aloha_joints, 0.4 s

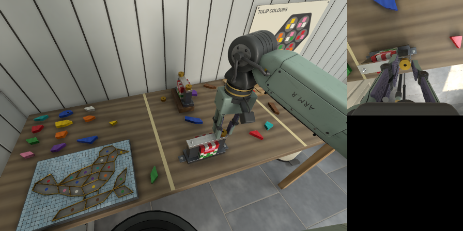R joints 108 101 -67 121 -68 103 -151, 488 -267 107, 0 0 -100, -19 -98 0, 29. Torso joints 615. Base. Camera 234 -24 487, 67 -21 -71, -30 -95 0
[1.890, 1.767, -1.165, 2.113, -1.182, 1.799, -2.641, 0.24, 0.615, 0.000, 0.000, 0.000]

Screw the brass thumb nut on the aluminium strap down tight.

[1.904, 1.800, -1.181, 2.113, -1.164, 1.767, -2.654, 0.13, 0.615, 0.000, 0.000, 0.000]
